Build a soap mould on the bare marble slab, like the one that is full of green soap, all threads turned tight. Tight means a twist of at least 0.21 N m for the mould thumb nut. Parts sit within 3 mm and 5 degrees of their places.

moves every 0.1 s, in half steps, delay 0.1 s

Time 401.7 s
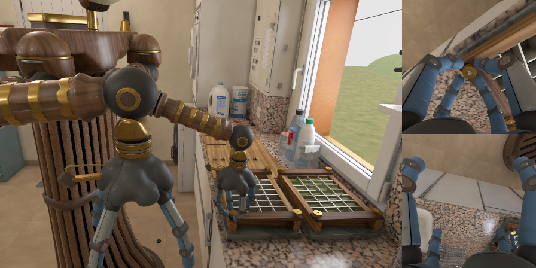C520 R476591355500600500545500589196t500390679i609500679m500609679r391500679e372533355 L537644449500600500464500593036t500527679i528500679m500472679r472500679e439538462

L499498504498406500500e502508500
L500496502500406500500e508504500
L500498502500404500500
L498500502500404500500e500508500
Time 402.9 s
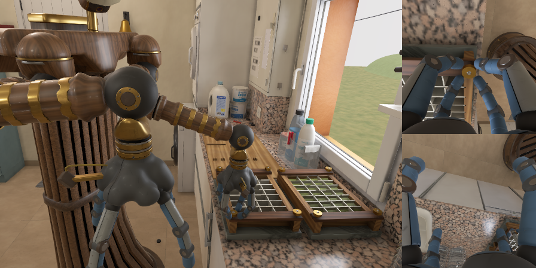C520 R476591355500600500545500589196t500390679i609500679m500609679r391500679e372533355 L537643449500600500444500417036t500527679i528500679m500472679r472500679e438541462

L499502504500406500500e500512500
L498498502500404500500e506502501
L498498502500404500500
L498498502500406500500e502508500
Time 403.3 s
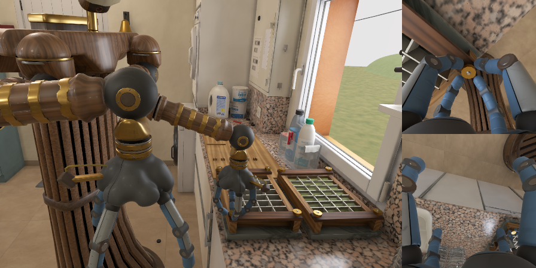C520 R476592355500600500545500589196t500390679i609500679m500609679r391500679e372533355 L537644449500600500513500401036t500527679i528500679m500472679r472500679e438542462

L498496502500406500500
L499500504500404500500e502506500
L499500504500416500500
L498496500500440500500
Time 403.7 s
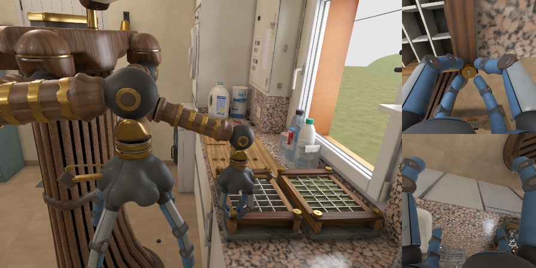C520 R476591355500600500545500589196t500390679i609500679m500609679r391500679e372532355 L537644449500600500574500433036t500527679i528500679m500472679r472500679e438543461

Re504506501 L498500502500456500500e504504501
L498498502500462500500
L499498504500470500500
hold
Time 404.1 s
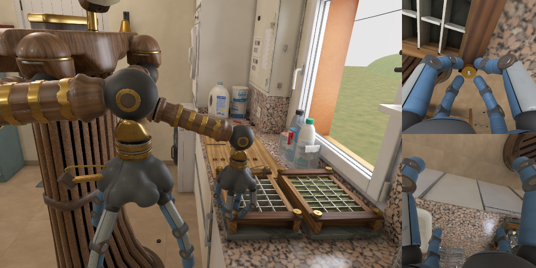C520 R476591355500600500545500589196t500390679i609500679m500609679r391500679e372532355 L537644449500600500593500462036t500527679i528500679m500472679r472500679e438543462

hold
hold
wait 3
L499502504
hold
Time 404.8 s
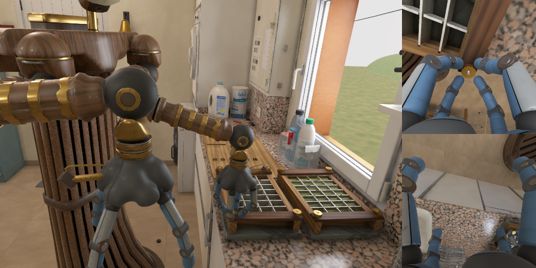C520 R476591355500600500545500589196t500390679i609500679m500609679r391500679e372532355 L537644449500600500594500465036t500527679i528500679m500472679r472500679e438543461

hold
hold
L498498502500502500500t500495500i494500500m500506500r505500500
L498498502500504500500
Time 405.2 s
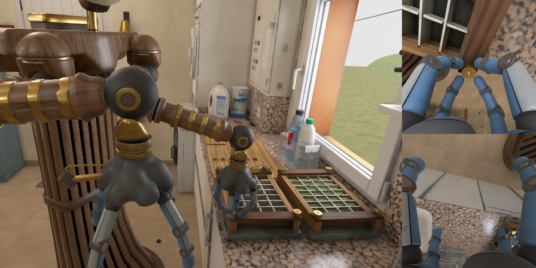C520 R476591355500600500545500589196t500390679i609500679m500609679r391500679e372532355 L537644449500600500594500465036t500527679i528500679m500472679r472500679e438543461

L498498502500508500500t500495500i494500500m500506500
L498498502500516500500t500495500i494500499m500507499r505500500e508496500
L498498502500540500500t500499500i499500499m500504499r505500500
L498498502498566500500m500501499r505500500
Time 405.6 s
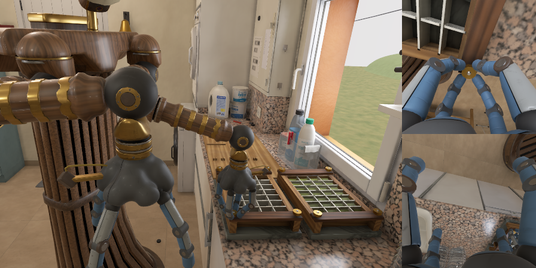C520 R476591355500600500545500589196t500390679i609500679m500609679r391500679e372532355 L537644449500600500589500455025t500522680i522499680m500478680r477500679e438543461

L498500502498584500500t500489494i484501492m500516491r513500492e504506499
Re506510499 L500498502500592498500t500479488i470501482m500529482r526500483e508500498
L501498504500596498500t500472482i460501472m501539472r535499473
L499496504500596500500t500474483i462502473e508500500
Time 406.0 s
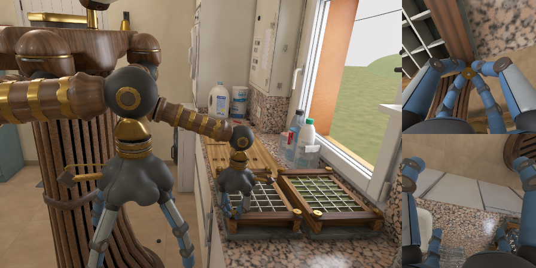C520 R476592355500600500545500589196t500390679i609500679m500609679r391500679e372532355 L537645449500600500544500410021t500520678i521499679m499479679r480500678e438542461

L500496502500596500500m502538473r535499475
L500496502500596500500e508498500
L498496502498596500500i463502474
L500496502498596500500e508500500
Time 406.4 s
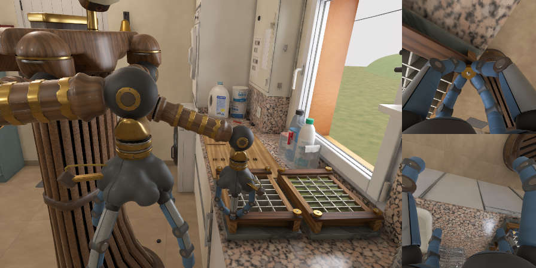C520 R476591355500600500545500589196t500390679i609500679m500609679r391500679e372533355 L537645449500600501473501404021t500520678i521499678m499479679r480500678e438542461

L500496502500594500500
L500496502500594500500e508500500
L500496502500596500500
L500496502498596500500m503538473r535498475e506494501
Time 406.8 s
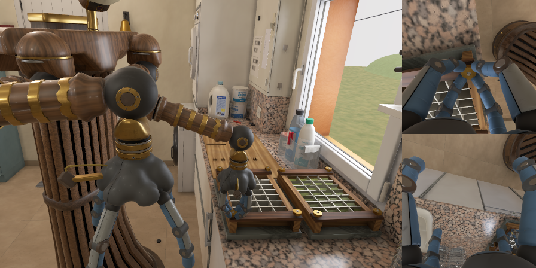C520 R476591355500600500545500589196t500390679i609500679m500609679r391500679e372533355 L537645449500600500416500445021t500520678i520499678m499479679r480500678e438542462

L500496502498596500500
L500496502500596500500e506496501
L500496502500596500500
L500496502500594500500e506496501
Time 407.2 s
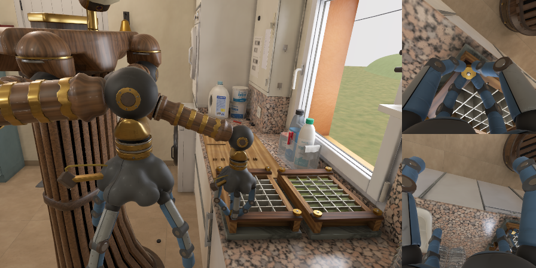C520 R476591355500600500545500589196t500390679i609500679m500609679r391500679e372533355 L537645449500600500401500515021t500520678i521499678m499480679r480500678e439541462

L500496500500584500500
L498496500500572500500
L498494500500566500500e508498500
L498494500500566500500i463503474m504538473
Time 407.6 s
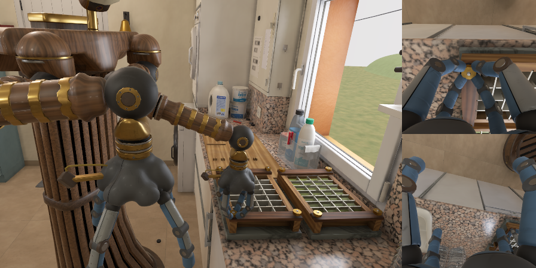C520 R476591355500600500545500589196t500390679i609500679m500609679r391500679e372533355 L537645449500600500427500569021t500520678i521499678m499480679r480500678e439540462

L498496502500566500500
L498494502500566500500e508498500
L498494500500566500500m505538473r535496475
L498496502500566500500e506496501
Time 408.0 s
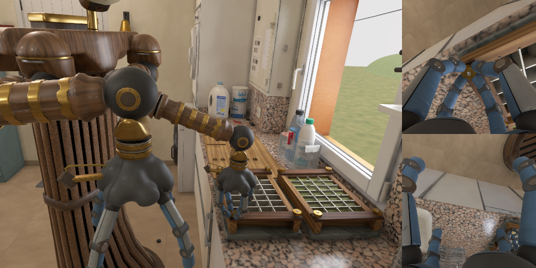C520 R476591355500600500545500589196t500390679i609500679m500609679r391500679e372533355 L537645449500600500469500595021t500520678i520498678m498480679r480501678e439539462

L498494502500568500500
L500494502500568500500i464506475m508538474r535494475
L500494500500568500500e506496501
L500494500498566498500i464509475m511538474r535492475
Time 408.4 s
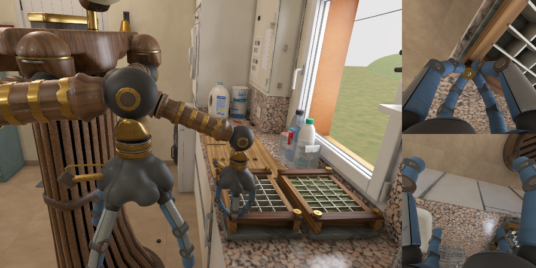C520 R476591355500600500545500589196t500390679i609500679m500609679r391500679e372533355 L537645450500600501518499598021t500520678i519496678m495480679r480503678e440538462

L500494500498552500500
L498498502500494500500i464512475m514538473r535489475
Li464515474r534487475
Li463515474m514538473r533486476
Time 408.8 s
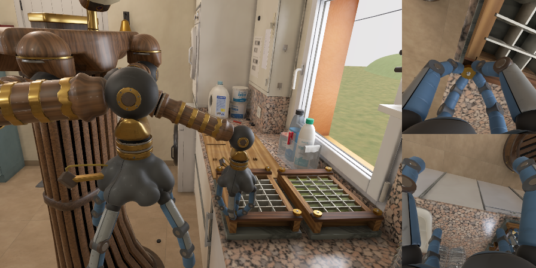C520 R476591355500600500545500589196t500390679i609500679m500609679r391500679e372532355 L538645449500600500532500595021t500520678i520494679m495480679r481504678e440538462

hold
Lt499474483i463515473m514538472r533486476
hold
L497498503500508500500t499474483i463517473m515538472r533485476e506496501
L497496503500514500500
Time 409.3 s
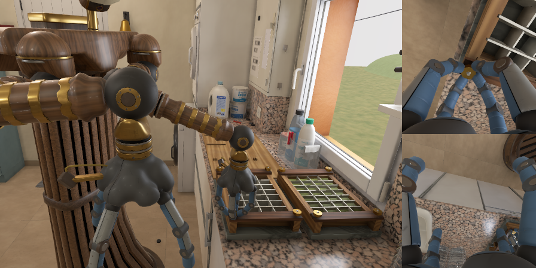C520 R476591355500600500545500589196t500390679i609500679m500609679r391500679e372533355 L538645449500600500532500595021t500521679i521495679m496480679r481503678e440538462

L497496503500518500500
L497496503500518500500t499473483i462519472m516538472r532483476
L498498502500498500500
Lt499473483i462520472m517537472r532482477
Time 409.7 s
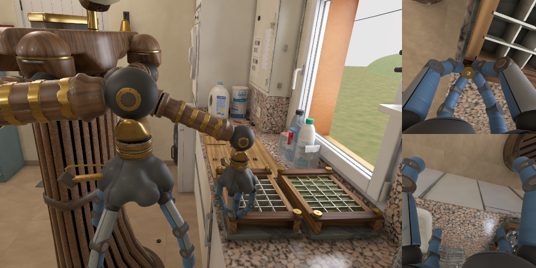C520 R476591355500600500545500589196t500390679i609500679m500609679r391500679e372533355 L538645449500600500540500592021t500521679i521495679m496480679r481503677e440537462

hold
Lt499473483i462521472m517537472r531482477
hold
Lt499478487i467517478m513533478r527486482
Lt500491496i486507494m504513494r510496495
L497496505t500501500i500499500m500499500r499500500
Li501500500
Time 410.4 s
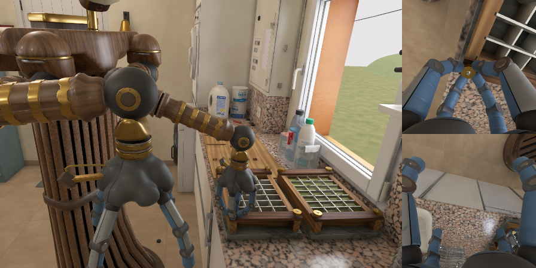C520 R476591355500600500545500589196t500390679i609500679m500609679r391500679e372533355 L538644449499600500536500593023t500522679i522495679m496480679r480503678e441538462

Lt500501499i502501499m501498499r499499499
Lt500502499i502502499m502499499r499499499
Lt500504499i505502499m502495499r496498499
Lt500504500i505504500m504495500r495497500
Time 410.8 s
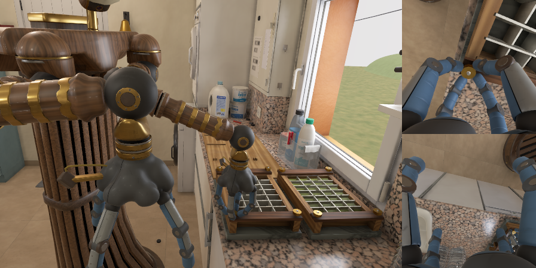C520 R476591355500600500545500589196t500390679i609500679m500609679r391500679e372533355 L538644449500600500537500593028t500524679i524495679m496477679r477503678e440537462

Li503503500r495497501
Lt500501500i501503500m502498500r497498501
Lm501500500
hold
L498494502
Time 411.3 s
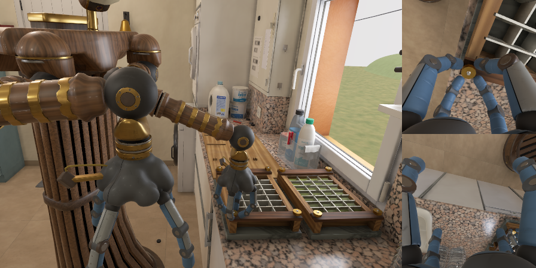C520 R476591355500600500545500589196t500390679i609500679m500609679r391500679e372533355 L537644449500600500537500593036t500527678i528499678m500472679r473500678e440537462

L498482502
L498466502
L498444502e497470503
L500424502e497456505
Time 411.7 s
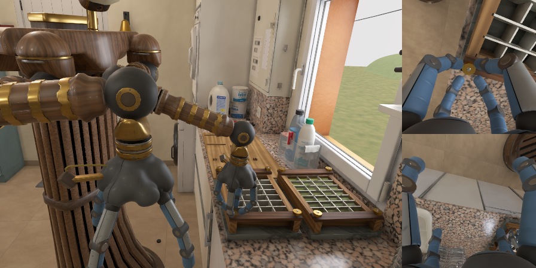C520 R476591355500600500545500589196t500390679i609500679m500609679r391500679e372533355 L537639449500600500537500593035t500527678i528499678m500473679r473500678e439536462

L501416504e495458505
L499414504e495456507
L498430502500500500500
L498450502
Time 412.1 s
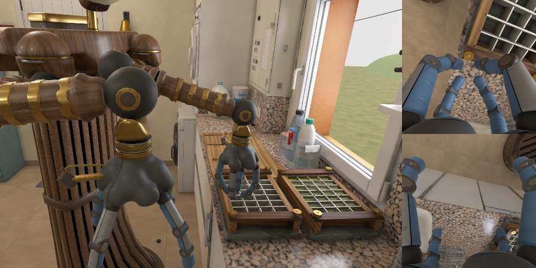C520 R476591355500600500545500589196t500390679i609500679m500609679r391500679e372532355 L537621449500600500537500593035t500527678i528499678m500473679r473500678e437525463

L500476502
L501492504
hold
hold
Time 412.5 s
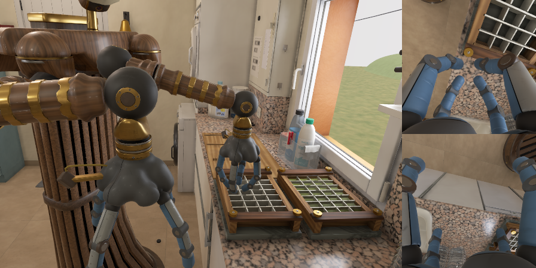C520 R476591355500600500545500589196t500390679i609500679m500609679r391500679e372533355 L538617449500600500537500593035t500527678i528499678m500473679r473500678e437522464

hold
hold
hold
L498498502
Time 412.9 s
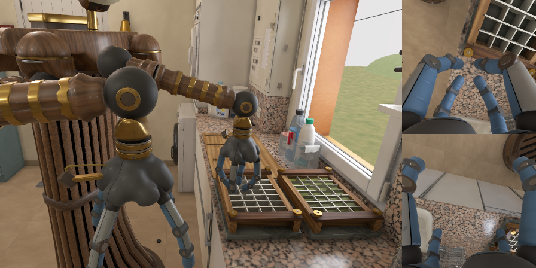C520 R476591355500600500545500589196t500390679i609500679m500609679r391500679e372533355 L538617449500600500537500593035t500527678i528499678m500473679r473500678e437522464

hold
hold
hold
hold
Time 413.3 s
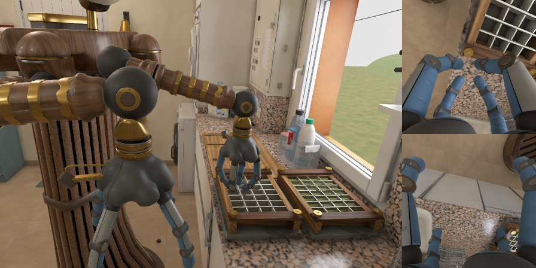C520 R476591355500600500545500589196t500390679i609500679m500609679r391500679e372533355 L538617449500600500537500593035t500527678i528499678m500473679r473500678e437522464

done
